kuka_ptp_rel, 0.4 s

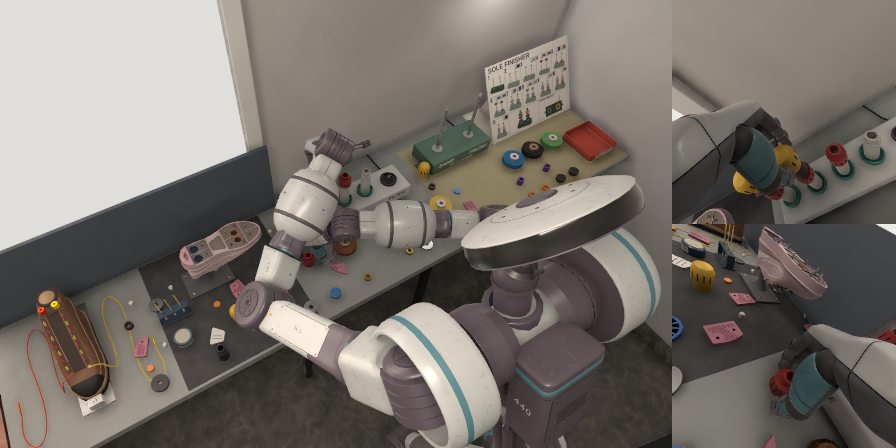R joints 60 22 -68 96 29 -61 31, 661 112 24, 0 1 -100, 80 60 1, 51, tips 21 22 153, 34 94 155, 9 94 155. L joints 71 20 -51 98 25 -91 51, 786 -12 260, 2 -2 -100, -100 0 -2, 34, tips 19 -30 153, 34 -84 155, 9 -84 154. Torso joints 511. Base. Camera -110 476 1403, 50 -30 -81, -51 -86 1

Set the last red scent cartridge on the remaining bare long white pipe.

R: PTP_REL {A1 -0.08, A2 0.00, A3 -0.02, A4 -0.04, A5 -0.06, A6 0.07, A7 0.01}
R: GRIP(39.3)
R: SET_thumb({thumb_x 0.0, thumb_y 5.5, thumb_z 0.0})
R: SET_index({index_x 0.1, index_y -7.6, index_z 0.0})
R: SET_middle({middle_x 0.0, middle_y -6.9, middle_z 0.0})
L: PTP_REL {A1 0.04, A2 -0.02, A3 0.04, A4 0.05, A5 0.03, A6 -0.11, A7 -0.01}
L: GRIP(35.1)
L: SET_thumb({thumb_x -6.0, thumb_y 45.0, thumb_z 16.9})
L: SET_index({index_x 3.7, index_y -25.8, index_z 7.7})
L: SET_middle({middle_x 0.9, middle_y -22.5, middle_z 8.3})
